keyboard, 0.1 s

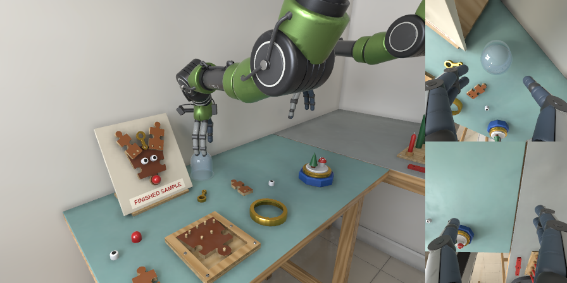R 323 275 993, 0 100 0, 70 0 72, 126, tips 0 -75 146, 12 74 147, -12 74 147. L -35 326 809, 1 100 -1, 25 1 97, 95, tips 0 57 145, 12 -55 147, -12 -55 146. Base. Camera 439, -1 36 93, 100 4 0

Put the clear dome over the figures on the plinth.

L> a1 f1
